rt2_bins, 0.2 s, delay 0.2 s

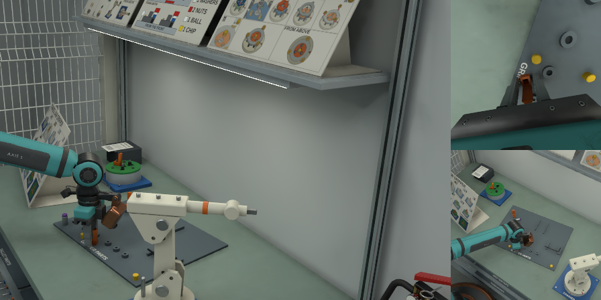R 442 -309 22, 0 0 -100, 91 42 0, 29. Base. Camera -455 -1405 797, 78 54 -33, 58 -81 4

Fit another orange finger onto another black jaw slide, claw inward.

0 128 128 128 128 128 128 255 128 128 128
